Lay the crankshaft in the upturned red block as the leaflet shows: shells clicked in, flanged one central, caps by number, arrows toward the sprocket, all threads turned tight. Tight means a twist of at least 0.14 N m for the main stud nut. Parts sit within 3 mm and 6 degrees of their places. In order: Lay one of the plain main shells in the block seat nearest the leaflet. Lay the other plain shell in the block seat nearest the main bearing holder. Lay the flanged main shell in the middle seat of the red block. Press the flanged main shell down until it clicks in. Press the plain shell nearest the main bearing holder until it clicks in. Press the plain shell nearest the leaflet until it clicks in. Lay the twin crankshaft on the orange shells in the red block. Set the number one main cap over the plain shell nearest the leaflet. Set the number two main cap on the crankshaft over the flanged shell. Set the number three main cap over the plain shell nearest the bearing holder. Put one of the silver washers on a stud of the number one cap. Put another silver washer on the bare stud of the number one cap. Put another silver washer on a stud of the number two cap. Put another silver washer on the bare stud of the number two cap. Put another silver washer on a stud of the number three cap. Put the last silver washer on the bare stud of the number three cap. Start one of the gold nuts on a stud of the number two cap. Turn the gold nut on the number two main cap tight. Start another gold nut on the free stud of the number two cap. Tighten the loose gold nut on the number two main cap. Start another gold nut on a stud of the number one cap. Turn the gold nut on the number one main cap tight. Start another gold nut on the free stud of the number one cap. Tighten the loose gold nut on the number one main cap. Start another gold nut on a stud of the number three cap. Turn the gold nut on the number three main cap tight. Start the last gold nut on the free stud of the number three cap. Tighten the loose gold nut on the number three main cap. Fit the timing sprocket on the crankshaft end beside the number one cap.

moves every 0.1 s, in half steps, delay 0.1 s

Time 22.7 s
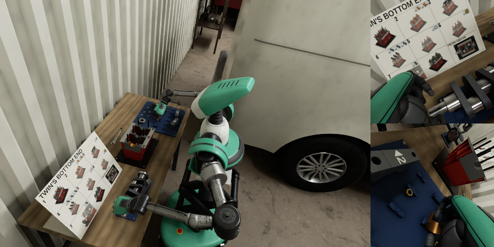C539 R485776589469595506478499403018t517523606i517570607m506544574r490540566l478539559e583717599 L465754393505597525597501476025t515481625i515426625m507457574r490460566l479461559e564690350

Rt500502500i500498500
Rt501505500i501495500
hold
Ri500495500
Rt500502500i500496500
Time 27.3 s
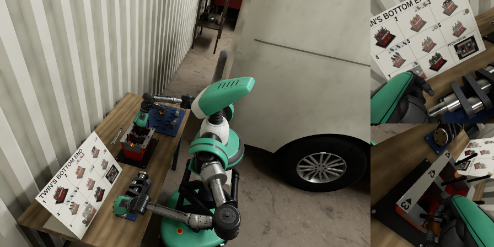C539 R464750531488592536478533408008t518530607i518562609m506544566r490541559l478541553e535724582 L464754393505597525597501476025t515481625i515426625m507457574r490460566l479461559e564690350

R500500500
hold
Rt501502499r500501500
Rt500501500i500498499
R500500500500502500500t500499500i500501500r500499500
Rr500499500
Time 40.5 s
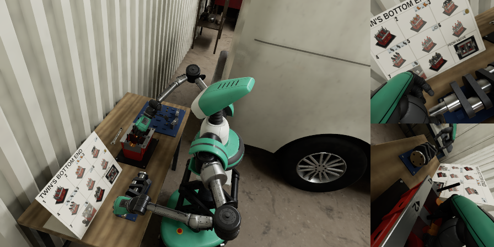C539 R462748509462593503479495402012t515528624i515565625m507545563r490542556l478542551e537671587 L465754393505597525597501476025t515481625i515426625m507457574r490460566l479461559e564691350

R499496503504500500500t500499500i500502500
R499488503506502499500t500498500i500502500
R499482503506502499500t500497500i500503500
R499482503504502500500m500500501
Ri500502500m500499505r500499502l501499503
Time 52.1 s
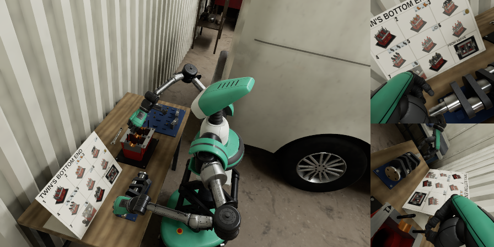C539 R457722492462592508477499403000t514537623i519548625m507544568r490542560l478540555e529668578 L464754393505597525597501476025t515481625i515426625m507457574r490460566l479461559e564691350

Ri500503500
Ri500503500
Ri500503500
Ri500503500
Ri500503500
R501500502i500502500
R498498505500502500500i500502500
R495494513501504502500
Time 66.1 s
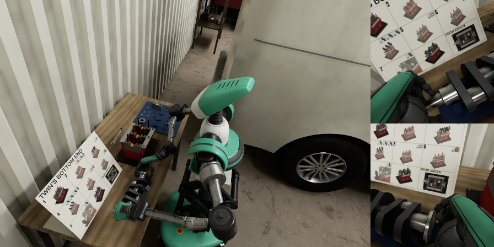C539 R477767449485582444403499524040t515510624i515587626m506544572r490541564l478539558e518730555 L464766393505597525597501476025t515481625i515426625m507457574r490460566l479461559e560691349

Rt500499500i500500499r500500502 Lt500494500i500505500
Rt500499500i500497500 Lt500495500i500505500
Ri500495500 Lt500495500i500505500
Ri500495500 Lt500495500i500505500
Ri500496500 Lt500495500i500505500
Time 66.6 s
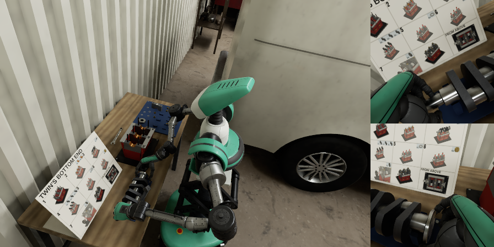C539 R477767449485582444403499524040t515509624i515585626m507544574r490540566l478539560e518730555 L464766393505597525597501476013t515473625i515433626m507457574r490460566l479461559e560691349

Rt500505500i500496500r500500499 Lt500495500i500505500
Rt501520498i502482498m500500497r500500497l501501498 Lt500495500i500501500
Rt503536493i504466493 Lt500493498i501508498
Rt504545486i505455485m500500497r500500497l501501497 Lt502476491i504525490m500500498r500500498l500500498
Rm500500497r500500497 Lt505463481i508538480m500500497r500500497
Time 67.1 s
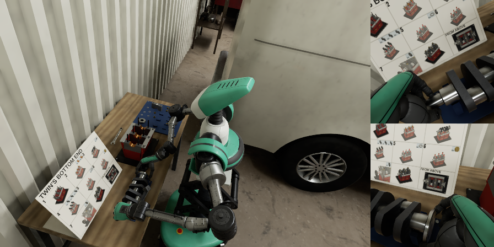C539 R477767449486582445403499524035t515513624i515582625m507544572r490540564l479540558e518730555 L464766393506597525597501476007t515468625i515436626m507457574r490460566l479461559e560691349

Rt504546484i504453483m500500497r500500497l500500498 Lt506459477i509542475m500500497l501500497
Rm500500497r500500497l500500498 Lt506459477m500500497r500500497
Rm500500497r500500497l500500498 Lm500500497r500500497l501500498
Rt505544485m500500497l500501498 Lt505461478m500500497l500500498
Rm500500497r500501497l500501498 Li509542475m500500497r500500497l500500498
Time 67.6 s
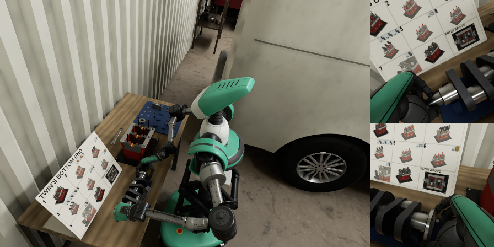C539 R478767449486582445403499524033t514515624i515583625m507544567r490540560l479540554e518731555 L465766392506597525597501476002t515464624i515438625m507457569r490460562l479461556e560691349

L498492501
R499492503m500500497r500501498l500501498 L498490501m500500497r500499497l500499498
R499488503 L498486501
R498482501 L498480501t506461478m500500497r500499498l500499498
R499478503t506544485m500501499r500501499l500500499 L498476501
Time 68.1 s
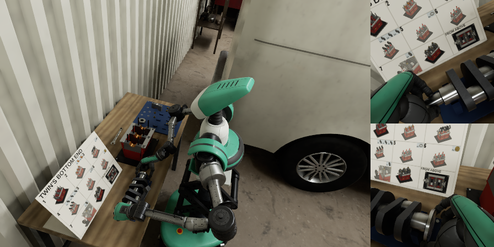C539 R478767449486582445403499524033t514515624i515583625m507544563r490541557l478542552e518730555 L464766392506597525597500476003t515465624i515438625m507456565r490460558l479460553e561691349

L501480502
L503478501m500499499r500499499l500499499
hold
hold
R504474503 L503478501r499499499
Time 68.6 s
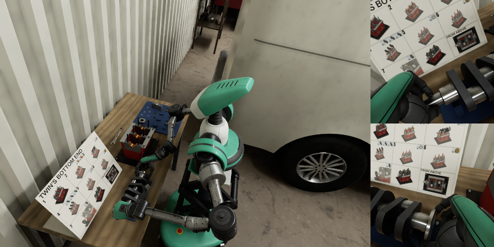C539 R477766449486582445403499524034t514515624i515583625m507545562r490542556l478542551e518730555 L464763392506597525597500476003t515465624i515437625m507456563r490458557l478458551e561691350

R504462503 L503464501
R505440506t506545484r499501500 L504448500
R507430506501500502500e486474498 L505438502e517506503
R504420505e482466495 L504426500503500501500
R504416505e481464493 L504416498
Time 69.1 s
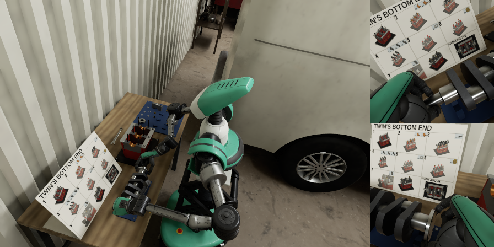C539 R477756449486582445403499524034t513515624i515583625m507545562r490543556l478542551e516727555 L464755393505597525597501476003t515465624i515437625m507456563r490458556l478458551e564691350

R506404504501500502500e478460491 L504406498
R504396505503500501500e477456489 L504398500
R505390511e481454492 L503394505
R503392521e485454501 L502396514503500501500
R501406544501500502500e496462524 L500408538
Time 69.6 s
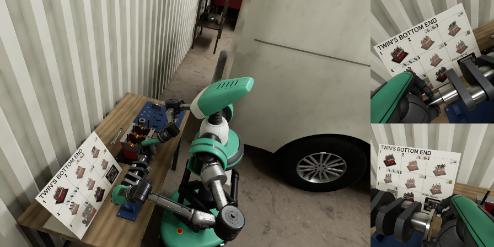C539 R478730450486583446403499524034t513515624i515583625m507545562r489543556l478542551e511717552 L464730393505596526597501476003t515465624i515437625m507456563r490458556l478458551e567691350

R497422568e511470548 L496422562
R494446589501500502500e527484571 L493446583
R492468601e542496584 L492468595
R491484604e553504590 L492484599
R491488604e563504587 L492486599
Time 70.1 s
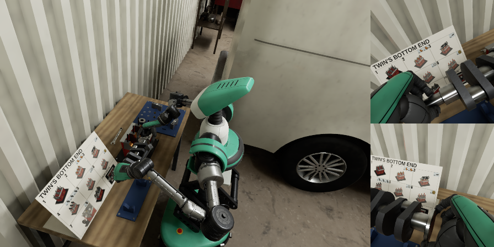C539 R475717470485583446403498524034t513515624i515583625m507545562r489543556l478542551e515711566 L462717413505596527597501476003t516465624i515437625m507456563r490458556l478458551e555691349

R493490603e571502584 L492488596
R495488602e576498577 L492490596
R495488602e580494571 L492490596
R493490603e585490564 L492488596501498502500
R493490603e586486557 L491488597
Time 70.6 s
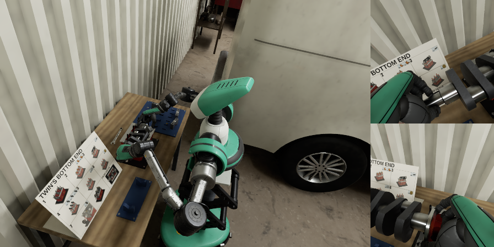C539 R473717497485583447403498524034t513515624i515583625m507545562r489543556l478542551e535712587 L460717440506596527597501476003t516465624i515437625m507456563r490458556l478458551e532691352

R493488603e587480549 L491488597
R493488603e583478540 L491490597
R492488601e580474533 L490488595
R492494599e576474526 L491496593
R493504594e568478517 L493506588
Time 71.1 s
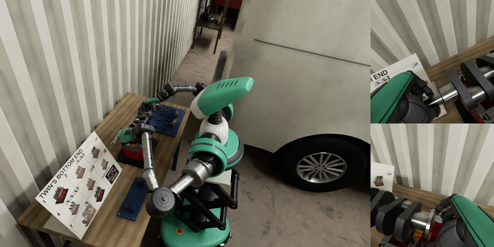C539 R470717521486583447403498524034t513515624i515583625m507545562r489543556l478542551e557708599 L457717464506596527597501476003t516465624i515437625m507456563r490458556l478458551e504694366

R496526571e556486511 L495526564
R499546545e540494505 L498546538
R502550519e529500504 L500552513
R504542505501500502500e513504500 L502546499503500501500
R504532500e506504499 L502532495
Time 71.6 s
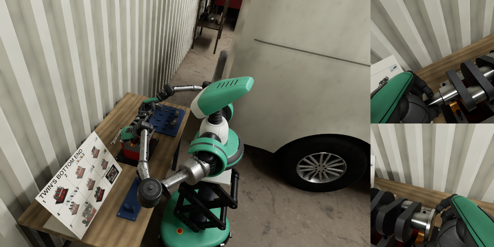C539 R468730537486583447403498524034t513516624i515584625m507545562r489543556l478542551e571705602 L455729481506596527597501476003t516465624i515437625m507456563r490458556l478458551e493698378

R504518500e504502498 L502520495
R505504502e502500499 L503506496
R505494502e499498498
Re499500498
hold
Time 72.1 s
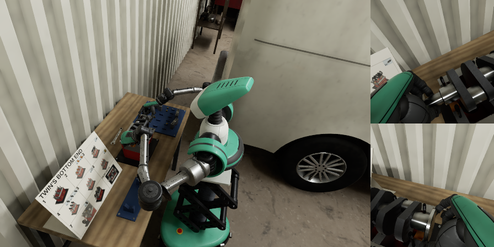C539 R468735537486584447403498524034t513516624i515584625m507545562r489543556l478542551e572707602 L455735480506596528597501476003t516465624i515437625m507456563r490458556l478458551e494701377

hold
hold
R504492500498500501500 L504492494
R504496498 L503494492498500501500
R504500498 L503498492
R504500500 L504498494
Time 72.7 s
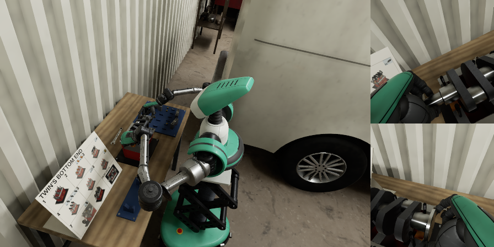C539 R468736537486583447403498524034t513516624i515584625m507545562r489543556l478542551e572707602 L455736480506596528597501476003t516465624i515437625m507456563r490458556l478458551e494701377

R504500500 L505500496
R503498501 L503500496
R503498501 L503500496
R505498502 L503500496
R505498502 L503500496
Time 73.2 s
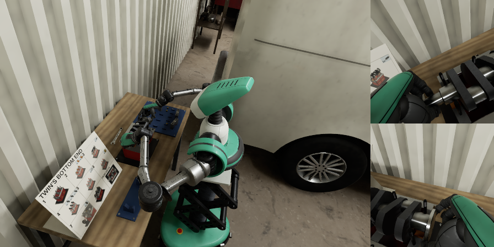C539 R468739537486583447403498524034t513516624i515584625m507545562r489543556l478542551e572708602 L455738480506596527597501476003t516465624i515437625m507456563r490458556l478458551e494702376

R504500500 L503498496
R504500500 L503498496
R504498500 L503500496
R503498501 L505502496
R503498501 L505500496
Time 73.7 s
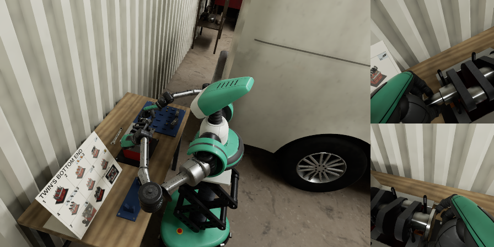C539 R468742537486584447403499524034t513516624i515584625m507545562r489543556l478542551e572708601 L455741480506596527597501476003t516465624i515437625m507456563r490458556l478458551e495703376

R504498500e501494502 L502500495
R504498500e501494502 L503500496e500498500
R504500500e500498500 L503500496e500498500
R505500502e502500499 L503498496e502498499
R505500502e502500499 L503500496t505462479i510543474r500499500e502500499
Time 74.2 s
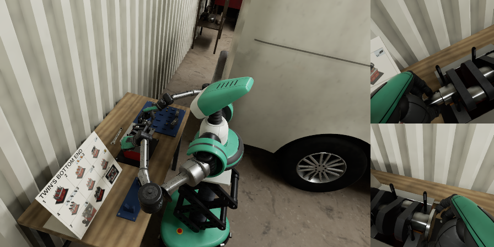C539 R468745537486584447403498524034t513516624i515584625m507545562r489543556l478542551e572709602 L455745480506596527597501476003t516464624i515437625m507456563r490458556l478458551e495704376

R504498500e500498500 L503498496e502500499
R504498500e500498500 L502500495e502500499
R504500500 L502500495e502500499
R504500500 L505500496
R504488500 L503490496
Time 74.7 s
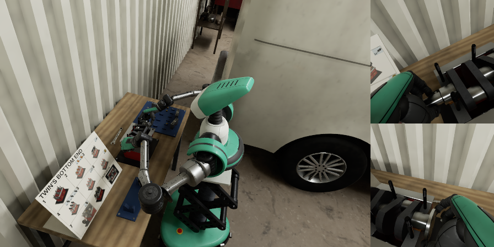C539 R468747537485583447403498524033t514516624i515584625m507545562r489543556l478542551e573709601 L455746480505596528597502476003t516464624i515438625m507456563r490457556l478458551e495704376

hold
L503490496
hold
R503490501
hold
R504488500
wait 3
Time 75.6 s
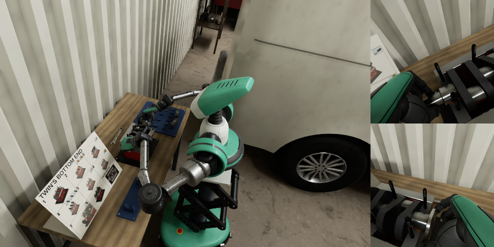C539 R468747537486583447403499524033t514516624i515584625m507545562r489543556l478542551e573709601 L455746480506596527597501476003t516464623i515437625m507456563r490457556l478458551e495704376

R504498498500500500500t505531492i504464492 L503498496t503472487i507532484
Rt501509499i501489500 Lt501492497i502510497
Rt500499500i500501500 Lt500501500i500499500
Rt500499500i500501500 Lt500501500i500499500
Rt500499500i500502500 Lt500501500i500498500
Rt500498500i500501500 Lt500501500i500499500
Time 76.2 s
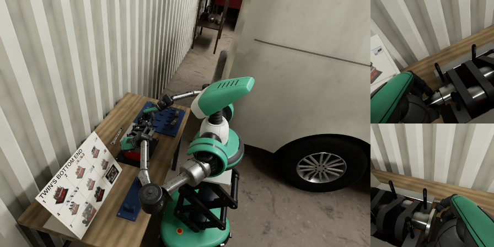C539 R468747537486583447403498524036t514514624i515586625m507545562r489543556l478542551e572709601 L455746480505596527597502476006t516467624i515436625m507456563r490457556l478458551e495704376

Rt500493500i500505500m500499502r500499502l500500501 Lt500508500i500495500m500501502r500501502l500501501
R500498500t501487500i501511500m500499506r500497503l501499504 L502498499t500512500i500490499m500501506r500503503l501502503
R500488500t501489500m500500507r500498506l501497504 L502488499m499500507r500502506l501502505
R501476502t501494500i500503500m500500506r500499505l501499504 L501476497i500497500m499500506r500500504l500500504
R503462507i500496500m500500506l500500502 L499462494i500502500m499500505r500500503l500500503
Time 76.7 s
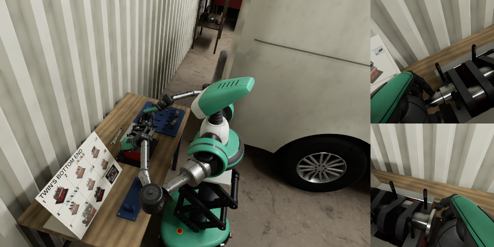C539 R469746536486583447403499524053t514503624i515598625m507544568r490540560l478540554e572709601 L455745479505596527597501476021t515477624i515426625m507457568r490460559l479460554e495704376

R503450512i500494500r500500502l500500502 L498450487m500500504r500500502
R505444520t500501500i500495500r500500502l500500502 L496444478i500502500r500500502l500500502
R508444527m500500501 L493444472r500500502
R508452527r500500502l501500502 L494450474m500500501r500500502l500500502
R506462522r500500502 L495462480r500500502
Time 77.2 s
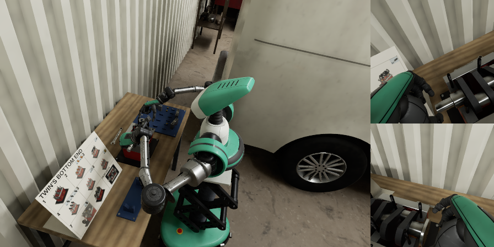C539 R469735540486583447403498524051t515502624i515592625m507544573r490540564l478540557e575704602 L454734476505596527597502476022t515479624i515427625m506456573r490459563l478460558e497700373

R502480513m500500501 L497478488
R500492504 Lr500501501l501501501
hold
hold
hold
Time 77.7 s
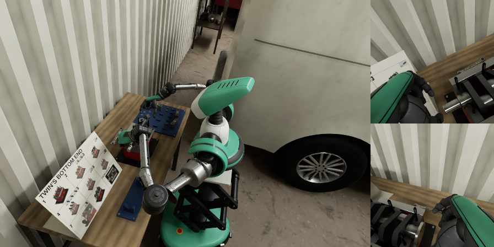C539 R471728544486583447403499524050t515502624i515591625m507544574r490540566l479540559e577702603 L453727472505596527597501476022t515479624i515427625m506457574r490460566l479461560e498698371

Rt500499500i501502500m499500504
Rt500494500i504507500m499503521
Rt500489500i506509500m498525542
Rt501488499i506511500m500549544
Rt501492498i505508499m500558528
Rm502537508
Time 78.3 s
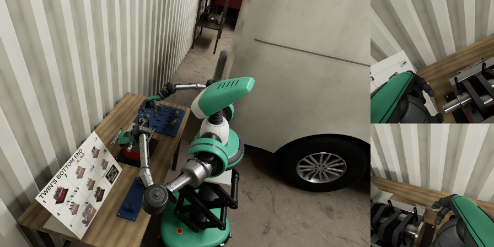C539 R471728544486583447403499524085t515490624i522603625m505577622r490540566l479540559e577702603 L453727472505596527597501476022t515479624i515427625m506457574r490460566l479461560e498698372

Rm501519500
hold
hold
hold
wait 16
R500478500500498500500t500510502i500497501m500496500 L500492500
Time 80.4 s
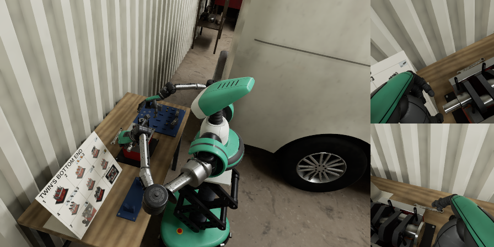C539 R471728544486583447403499524096t515488623i524606624m506606625r490540566l479540559e577702603 L453727472505596527597501476022t515479624i515427625m506457574r490460566l479461560e498698372

R504460505500492500500t500516502i500491501m500490500 L500484500
R514464520504474500500t500517501i500489501m500487500 L501476497
R523480535509454500500t499513500i500489500m500487500 L503474492
R531496543512438501500t499512500i500490500m500488501 L504472485498500501500
R535510546512430506500t500514500i500489500m500488500 L504472476496500500500
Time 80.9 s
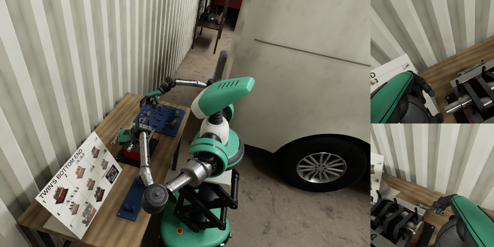C539 R473722547493585447400498510075t516504624i524595626m506595625r490540566l479540559e577700603 L453723472505596527597502476022t515479624i515427625m506457574r490460566l479461560e498697371

R536520547511426508500t500508500i500489500m500488500 L506476466496500500500
R537524546511426508500t500505500i500490500m500488500 L508484456494500501500e530484470
R538524544510426511500t500502500i500489500m500495500 L509488449492502502500
R538526544510424511500t500502500i500495500m500495500 L510486447492500502500
R539528546511424510500t500503500i500496500 L510486447494500501500
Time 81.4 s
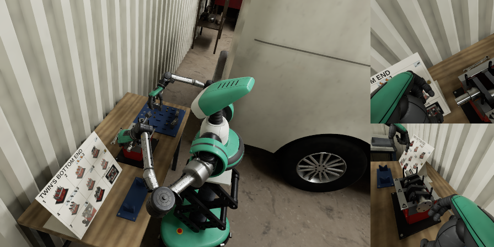C539 R485726561520591463420494441043t515518624i524577626m506575625r490540566l479540559e574703602 L455717461504597522597501476022t515479624i515427625m506457574r490460566l479461560e505693365

R539526546511426510500i500498499m500497499 L509488445494500501500
R538526544513426509500t501511498i500493498m500494498r500500498l500500499e466510494 L509488445492500502500
R540526543513426509500t500501500i500498500m500499500r501500500l500499501 L511488444492500502500
R541526545509426509500i500501501m500501501r500500501 L511488444491500500500
R542526547504428509500i500503501r500500501 L510488447491500500500
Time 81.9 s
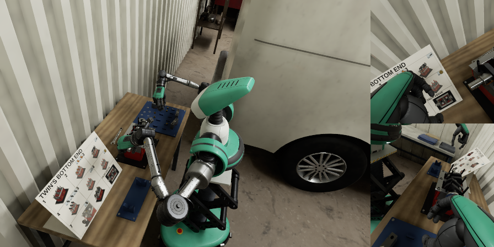C539 R496734574526596490477496403029t515526623i524570624m506570624r490540565l479539559e566707601 L458714446502599516597502476022t515479624i515427625m506457574r490460566l479461560e516692358

R538522542502436508500e495486503 L508488452492500502500
R532520536499444507500e502456508 L507490459494500501500
R530518535496448506500e506444508 L508492461496500500500
R530516535494450507500e507446506 L506492462496500500500
R531518534494452507500e509448505 L507492463494500501500
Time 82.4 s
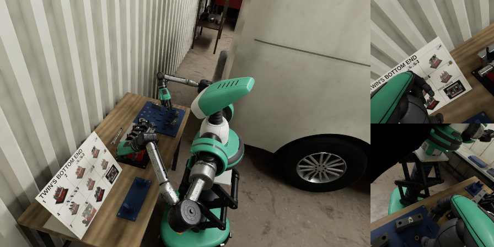C539 R505740585520598503535496406036t515521624i524573625m506572625r490540566l478539560e565701602 L460712433502600510597501476022t515479624i515427625m506457574r490460566l479461560e527691353

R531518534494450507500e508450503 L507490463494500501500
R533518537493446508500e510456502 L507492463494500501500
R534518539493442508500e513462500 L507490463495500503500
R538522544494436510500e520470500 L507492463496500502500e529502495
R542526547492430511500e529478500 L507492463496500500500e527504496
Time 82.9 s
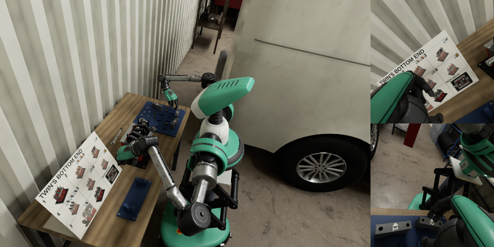C539 R512744594511599504572495431036t515521624i524573625m506572625r490540566l478539560e568689602 L462710423501600505597501476022t515479624i515427625m506457574r490460566l479461560e535690351

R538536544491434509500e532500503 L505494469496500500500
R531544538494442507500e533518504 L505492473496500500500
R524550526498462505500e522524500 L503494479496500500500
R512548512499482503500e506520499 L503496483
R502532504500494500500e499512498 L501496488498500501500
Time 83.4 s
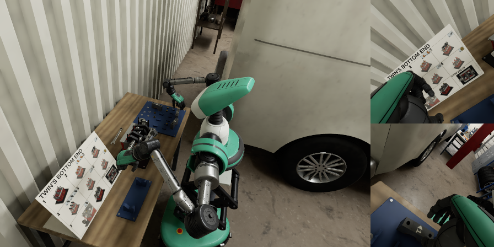C539 R522755605500600500599500483036t515521624i524573625m506572625r490540566l478539560e576689603 L464708414500600500597500476022t515479624i515427625m506457574r490460566l479461560e541691350

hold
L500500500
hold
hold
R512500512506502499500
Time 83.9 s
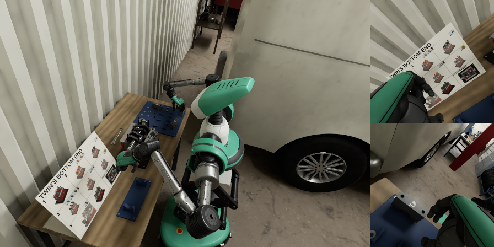C539 R522759606500600500599500486036t515521624i524573625m506572625r490540566l478539560e576691603 L464707413500600500597500476022t515479624i515427625m506457574r490460566l479461560e542691349

R525502526513502498500
R535502537519504498500
R539502541521504497500
R535502537518504496500
R526502527514502498500
